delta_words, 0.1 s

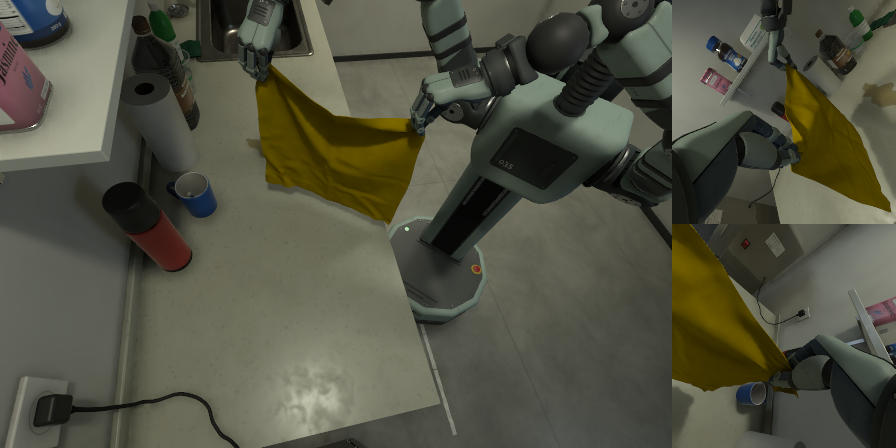R -103 389 519, -15 99 0, -30 -5 -95, 0, tips 11 33 106, 14 42 105, 3 39 106, -11 38 102. L 168 385 420, -24 97 -2, 97 24 4, 0, tips 12 -31 106, 17 -42 105, 4 -40 106, -10 -38 102. Camera 755, 6 87 49, 100 -7 0

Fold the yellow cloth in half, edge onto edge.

R right 0t503520492i502488495m501495497r500500500 L right 0t502483495i499509497m501505497r500500500
